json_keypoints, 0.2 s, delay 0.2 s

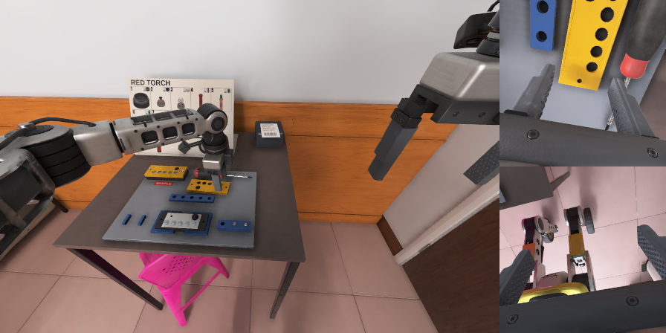R 301 -205 313, 0 0 -100, 0 -100 0, 110. L 520 123 56, 0 0 -100, 100 -5 0, 59. Base. Camera 124 5 461, 75 5 -66, 6 -100 0
{"right": {"points": [300.8, -205.5, 433.4, 300.7, -140.5, 313.4, 300.6, -270.5, 313.4]}, "left": {"points": [520.4, 122.7, 176.4, 559.4, 121.1, 56.4, 481.0, 124.8, 56.5]}, "base": [0.0, 0.0, 0.000]}

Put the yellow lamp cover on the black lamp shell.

{"right": {"points": [300.7, -205.5, 433.5, 300.7, -140.4, 313.5, 300.5, -270.4, 313.5]}, "left": {"points": [520.7, 122.8, 173.3, 559.5, 121.2, 53.2, 481.1, 124.9, 53.4]}, "base": [-0.2, 0.0, 0.000]}
